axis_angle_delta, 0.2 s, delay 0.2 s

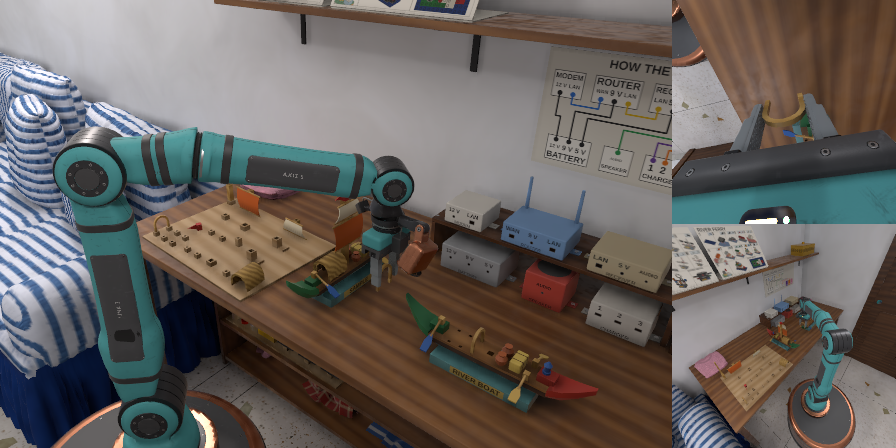R 482 -338 945, 0 1 -100, 100 3 0, 49. Base. Camera -299 -938 1609, 63 61 -48, 69 -73 -1

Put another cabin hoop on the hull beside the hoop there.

position: 3.5 -11.8 -1.1; rotation: 0.10 -0.66 0.74 0.7; gripper: 3.9
base: 0.0 0.0 0.0
